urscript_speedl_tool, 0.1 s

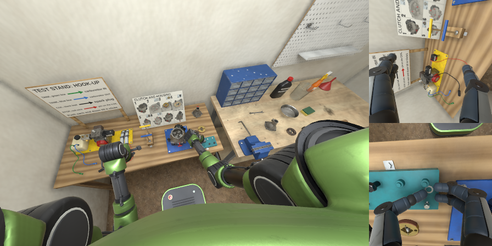R 115 998 399, 3 100 1, -96 3 -27, 11, tips 0 -14 129, 12 14 130, -12 14 130. L -327 687 286, -21 64 74, 18 76 -62, 126, tips 0 75 145, 12 -74 147, -12 -74 147. Base. Head -12 58. Camera 1834, 0 85 53, 100 0 0

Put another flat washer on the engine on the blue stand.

speedl(in_tool([0.000, 0.000, 0.000, 0.00, 0.00, 0.00]), a=5) # right
rq_move(249) # right
set_thumb([0.000, 0.000, 0.000]) # right
set_index([0.000, 0.000, 0.000]) # right
set_middle([0.000, 0.000, 0.000]) # right
speedl(in_tool([0.000, 0.000, 0.000, 0.00, 0.00, 0.00]), a=5) # left
rq_move(0) # left
set_thumb([0.000, 0.000, 0.000]) # left
set_index([0.000, 0.000, 0.000]) # left
set_middle([0.000, 0.000, 0.000]) # left
set_base([0.000, 0.000, 0.00])
set_head([0.00, 0.00])
